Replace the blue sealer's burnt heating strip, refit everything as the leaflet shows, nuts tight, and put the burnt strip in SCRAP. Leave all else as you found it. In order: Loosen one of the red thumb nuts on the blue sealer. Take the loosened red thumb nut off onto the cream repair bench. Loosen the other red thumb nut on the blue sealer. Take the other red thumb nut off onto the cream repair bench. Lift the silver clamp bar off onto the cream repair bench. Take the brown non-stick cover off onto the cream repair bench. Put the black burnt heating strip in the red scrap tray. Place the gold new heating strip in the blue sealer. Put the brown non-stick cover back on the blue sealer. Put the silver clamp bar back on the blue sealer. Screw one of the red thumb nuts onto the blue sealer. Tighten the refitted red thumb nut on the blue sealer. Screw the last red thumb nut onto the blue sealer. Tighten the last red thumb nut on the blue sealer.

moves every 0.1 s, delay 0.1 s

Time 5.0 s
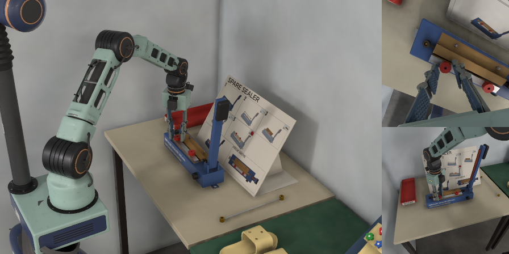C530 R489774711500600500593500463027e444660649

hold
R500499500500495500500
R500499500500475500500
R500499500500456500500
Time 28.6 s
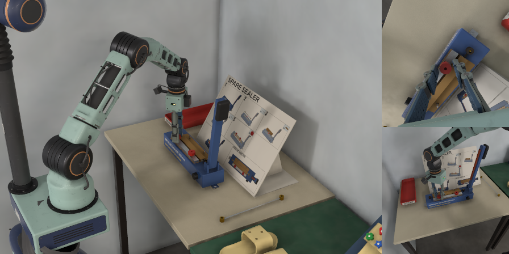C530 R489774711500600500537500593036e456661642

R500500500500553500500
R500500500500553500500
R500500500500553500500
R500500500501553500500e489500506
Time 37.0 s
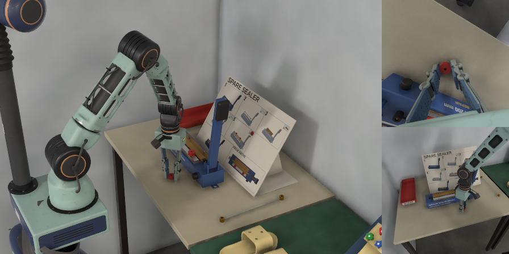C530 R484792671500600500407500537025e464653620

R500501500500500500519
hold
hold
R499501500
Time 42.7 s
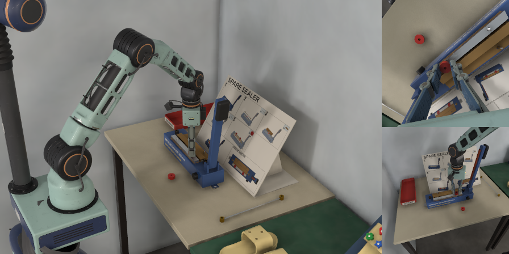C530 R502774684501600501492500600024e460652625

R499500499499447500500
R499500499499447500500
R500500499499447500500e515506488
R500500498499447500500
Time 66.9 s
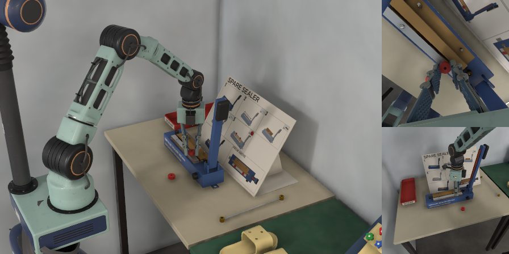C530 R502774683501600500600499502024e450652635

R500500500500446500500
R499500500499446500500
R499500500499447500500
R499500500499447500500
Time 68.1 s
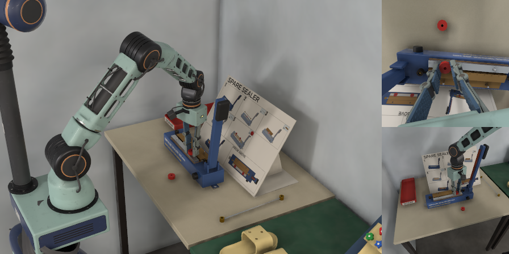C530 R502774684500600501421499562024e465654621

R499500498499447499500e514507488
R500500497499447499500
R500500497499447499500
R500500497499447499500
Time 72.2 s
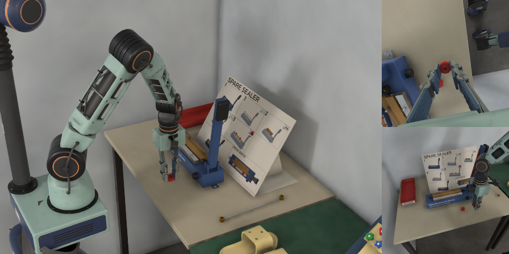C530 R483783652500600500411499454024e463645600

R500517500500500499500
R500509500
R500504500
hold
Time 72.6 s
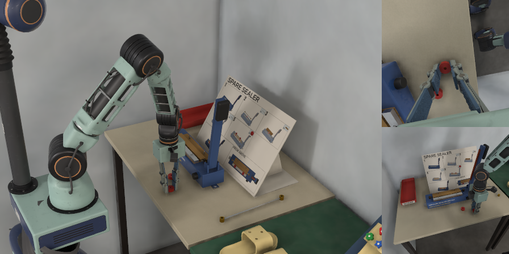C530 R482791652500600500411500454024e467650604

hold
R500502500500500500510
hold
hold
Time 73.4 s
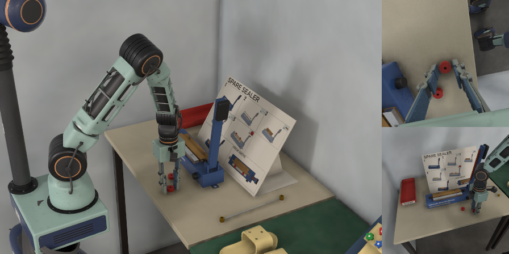C530 R483791652500600500411500455034e467649604

R500459499500524500500
R500455505500534500500
R499455515500541501500
R498468530500543501500
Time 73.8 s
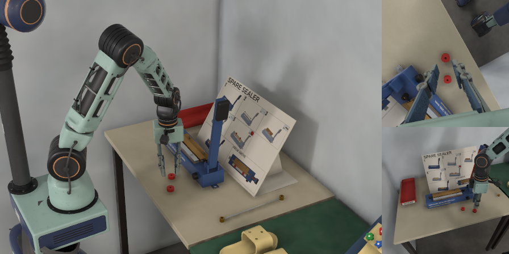C530 R482772654501600500400501495034e454641600

R497486548501544501500
R497497560501544501500
R497500564500544500500e514518541
R497500563500543500500e510520542
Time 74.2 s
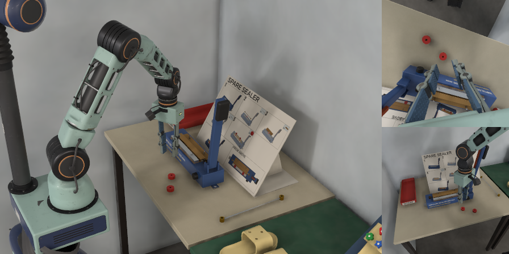C530 R482766675500600500418500558034e452641610

R497501562501543500500e504521543
R497501562501544500500
R497500561501544499500
R497505553501540499500
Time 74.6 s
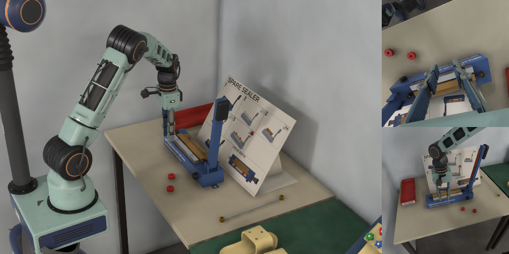C530 R481766703499600499472501596034e455651630

R498513539502536499500
R500518522502528499500
R500518509501518499500
R500515503501509500500
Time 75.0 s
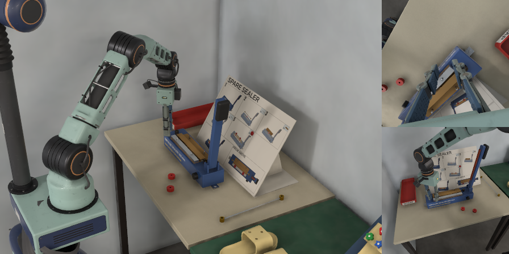C530 R480771717500600499517501599034e453661645

R501512500
R501508499
hold
hold
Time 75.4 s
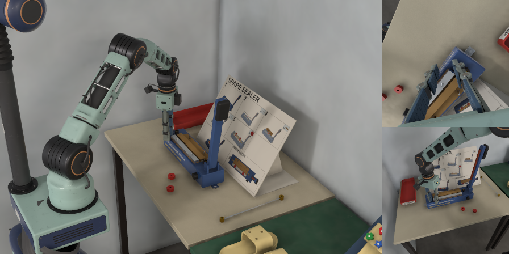C530 R480777718500600500525500597034e453663647

R500500500
hold
R501501498
R503501495
R504501493
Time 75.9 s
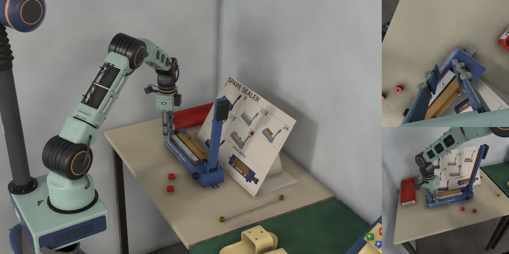C530 R480777717500600500525500597034e453663646

R503501494
R502499495
R502497496
R503494496
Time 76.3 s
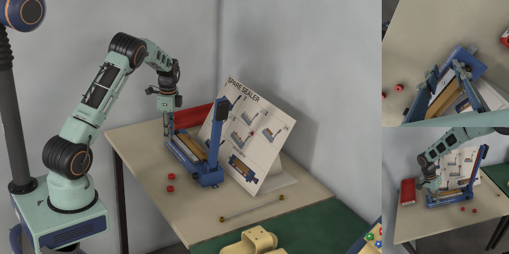C530 R481777716500600501524500597035e454662645

R503491496
R503490496
R503490495
R503490495
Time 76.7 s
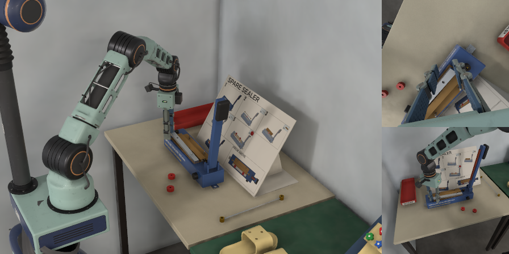C530 R481774716500600501524499597035e453661644

R504491495
R503494495
R500497493
R498500493
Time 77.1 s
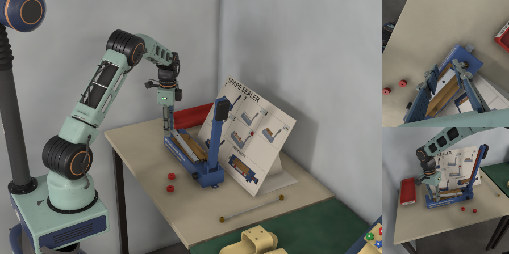C530 R481770716500600501524499597035e453659643

R500502494
R500503500
R497501509
R496495511499502500500
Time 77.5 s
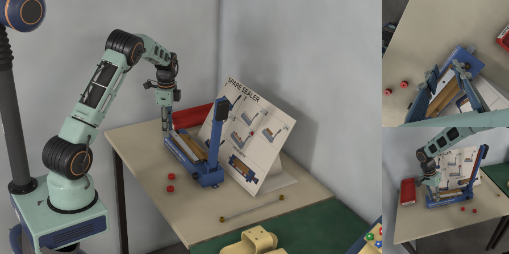C530 R480771715500600501524499597034e452659643

R498486505500504500500
R507486490501511500500
R518494477503523502500e505486480
R526502467504532503500e509486476
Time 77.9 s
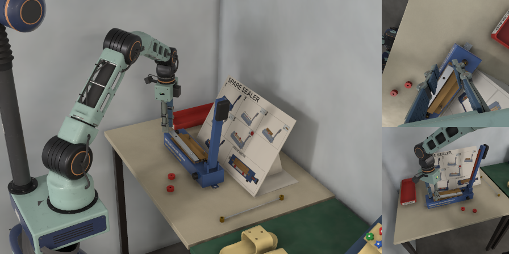C530 R480767716500600500532500595034e451658643

R530504461504537504500
R527504463503536505500
R524506468502531505500
R518510477502522503500
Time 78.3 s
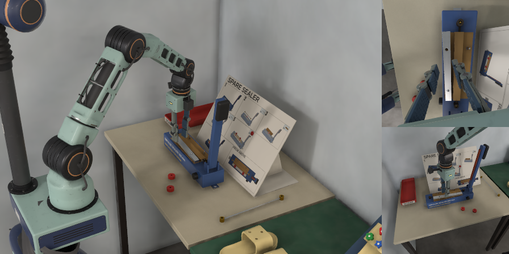C530 R493768699496600508580499561034e454652632

R509513488501511501500
R502514496500504501500
R500511500
R500507500
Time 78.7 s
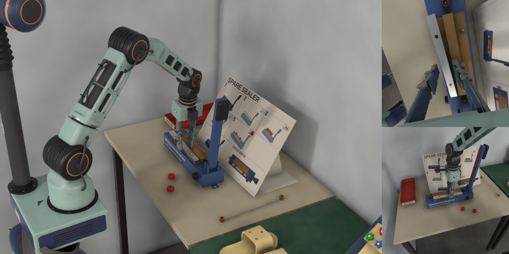C530 R496774694494599510588500547034e456652630

hold
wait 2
R500500500500500500466
hold
hold
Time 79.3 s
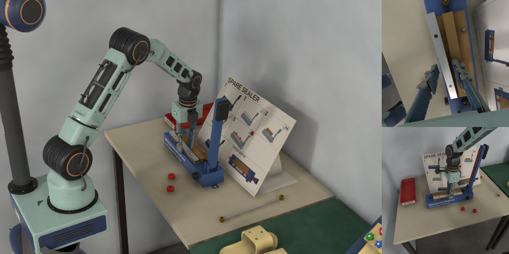C530 R496775694495599510588500547034e457653631

hold
R500499501498501499500
R500497501497501498500
R499495501496500497500
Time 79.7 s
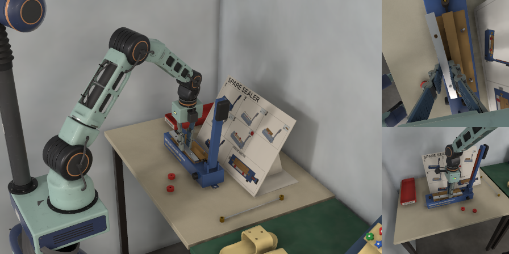C530 R496775694495599509589500547017e456653631

R499494501495500497500
R500494501495500497500
R499493501495500498500
R497489500
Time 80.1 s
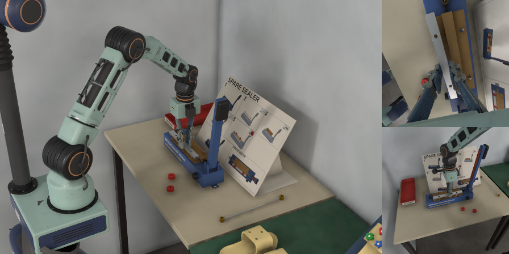C530 R496772695499600502589500546017e453653634

R492486498
R479488493
R464492490500501500500
R454496487
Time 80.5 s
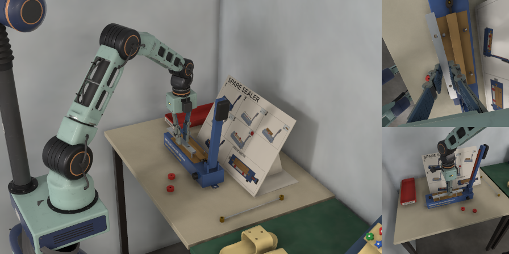C530 R492767693500600500589500546017e449650633

R448499485500502500500
R447503484
R450508485499502501500
R467526491
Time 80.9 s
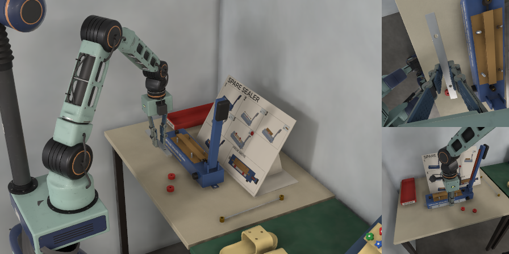C530 R470767687501600501590499544017e437641627

R485543496
R495546499e516517522
R499536500e515516518
R501524500e508511513
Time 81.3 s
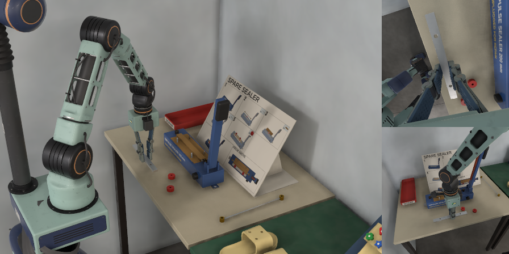C530 R460783685500600499590500543017e438645633

R500516500
R500511499
R500507500
R500503500
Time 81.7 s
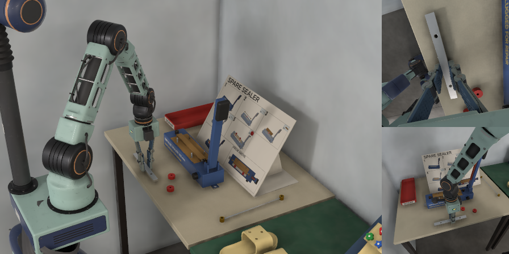C530 R460791685500600499590500543017e440649638

R500501500500500500500
hold
hold
R500501500500500500517
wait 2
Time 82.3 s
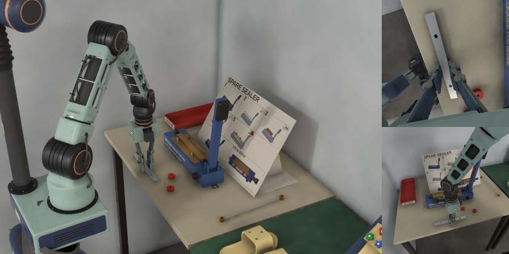C530 R460792685500600500590500543017e441650638

hold
hold
hold
R500496499
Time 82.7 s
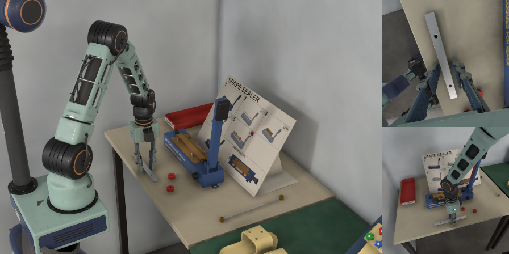C530 R460792685500600500590500543034e441650638

R500486499
R500474500
R501465501
R509460504
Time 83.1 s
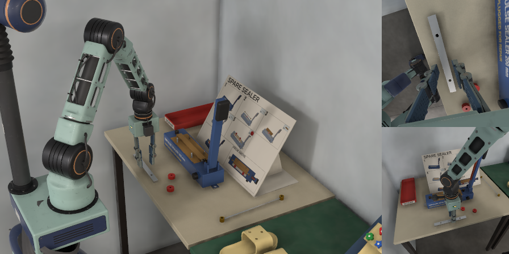C530 R460784684500600500590500543034e439647634

R523459509
R538469514
R549484519
R555497521
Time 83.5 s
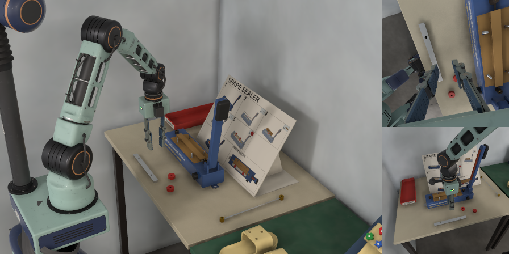C530 R470769688500600500590500543034e438643628

R557501522
R552504519
R542510516
R529514511
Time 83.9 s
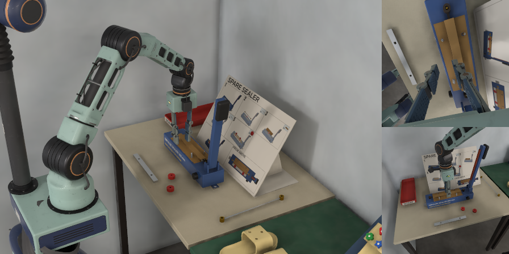C530 R493769697499600499590501543034e450653636

R514515506
R505514502e507506502
R501511501
R500508500
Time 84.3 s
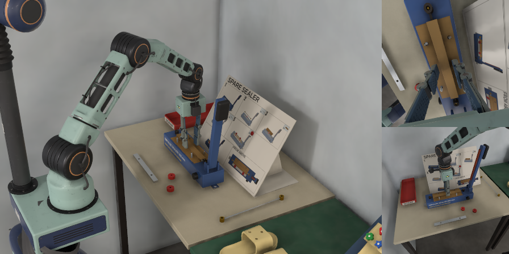C530 R502775700500600500590500543034e457660640

hold
R500501500
hold
hold
R500500500500500500466
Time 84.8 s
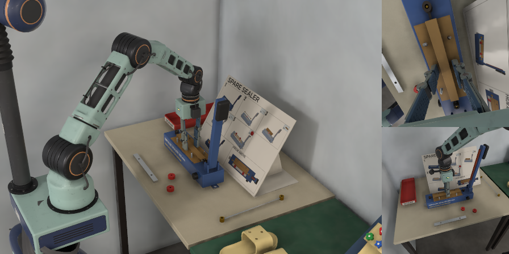C530 R502777700500600500590500543034e457660640

hold
hold
hold
hold
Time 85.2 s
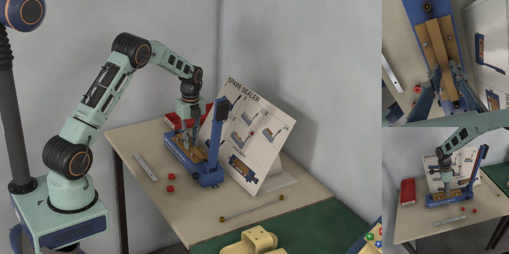C530 R502777700500600500590500543021e457660640

hold
R500497500
R499491500
R500487500
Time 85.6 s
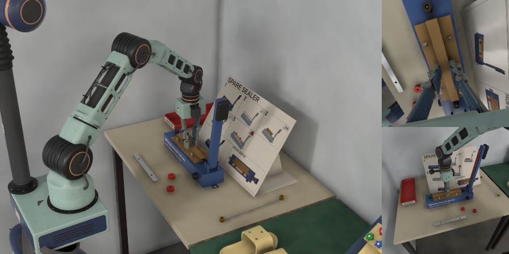C530 R501777700500600500590500543021e457660640

R500487500
R495486500
R487484501
R475487503
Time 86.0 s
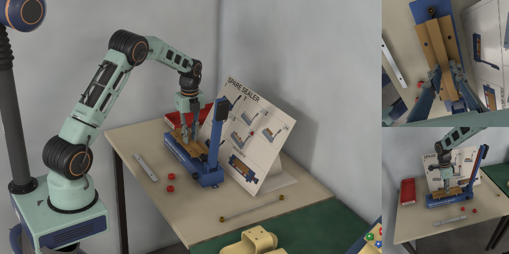C530 R501771700500600500590500543021e455657638

R461493505
R451499506
R445502506
R453514505
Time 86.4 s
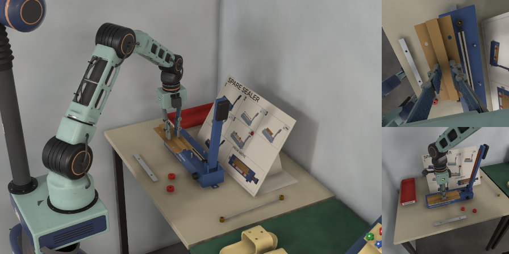C530 R485767702500600500590500543021e446651637

R467532504
R482542502
R492541501
R499531501
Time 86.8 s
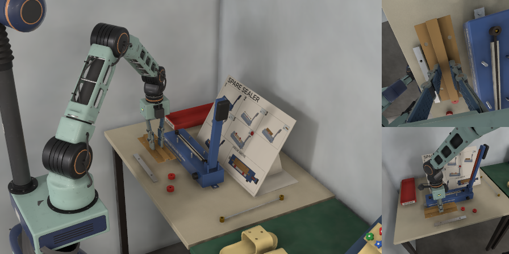C530 R469781704500600499590500543021e442653642

R500521500
R500513500e506506503
R500509500
R501506500
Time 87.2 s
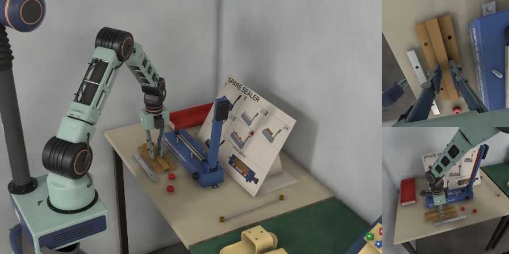C530 R469790704500600500590500543021e444658647

hold
hold
R500501500500500500510
hold
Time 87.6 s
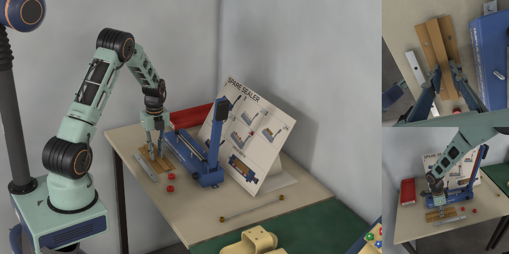C530 R469791704500600500590500543021e445659647

hold
hold
R500498500
R500490500
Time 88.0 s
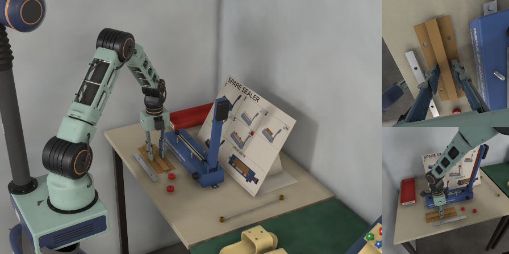C530 R469791704500600500590500543031e445659647

R500480500500499499500
R500470500498495496500
R502463501494489492500
R508458509490483487500
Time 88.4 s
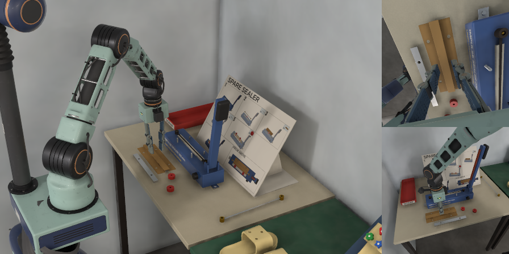C530 R469781704504600498588497548031e442655644

R515457519487480484500
R525471533486479485500
R532488542485481486500
R532502541485483488500
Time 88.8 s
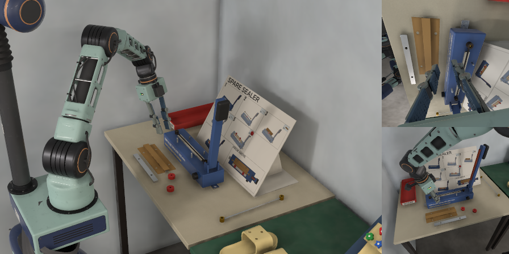C530 R478766714528595484568492573031e434656650

R526509534487485489500
R518513521490488491500
R509515512493491494500
R504510505
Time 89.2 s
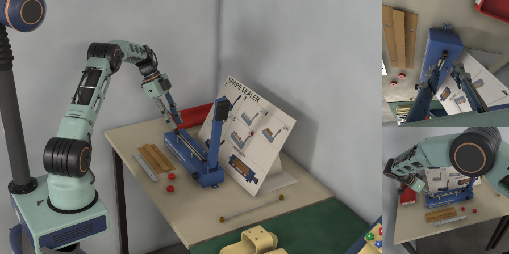C530 R487770727544586474551499586031e433676665

R501503501499498499500
R500500500500499499500
hold
hold
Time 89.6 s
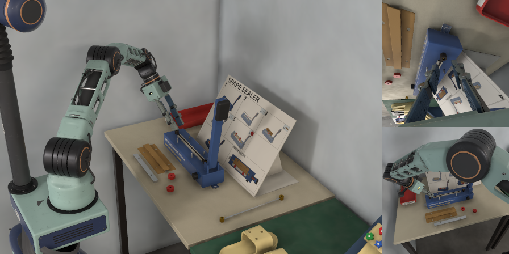C530 R488771727546585474549500587031e432679667

R500504500
R500508501
R500510501
R500509501
